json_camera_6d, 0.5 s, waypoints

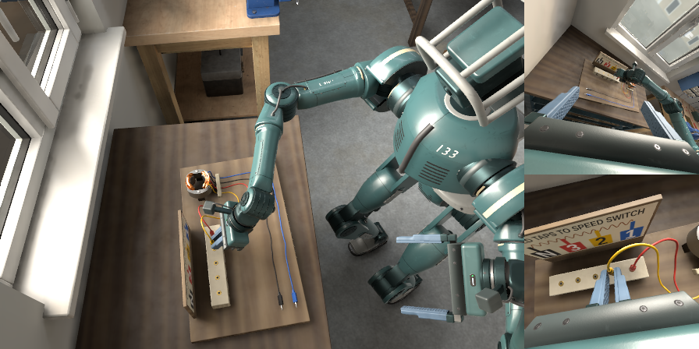R -119 175 1041, -53 53 67, -16 -83 53, 10. L 254 176 703, -82 9 56, -3 -99 12, 110. Base. Camera 1062, -5 -53 -85
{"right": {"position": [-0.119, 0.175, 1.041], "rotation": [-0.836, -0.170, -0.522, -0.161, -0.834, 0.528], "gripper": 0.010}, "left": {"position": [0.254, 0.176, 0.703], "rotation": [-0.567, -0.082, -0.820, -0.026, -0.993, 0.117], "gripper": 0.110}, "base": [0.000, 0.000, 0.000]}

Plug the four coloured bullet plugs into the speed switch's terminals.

{"right": {"position": [-0.119, 0.184, 1.052], "rotation": [-0.837, -0.172, -0.520, -0.159, -0.833, 0.531], "gripper": 0.000}, "left": {"position": [0.254, 0.177, 0.704], "rotation": [-0.567, -0.082, -0.820, -0.026, -0.993, 0.117], "gripper": 0.110}, "base": [0.000, 0.000, 0.000]}
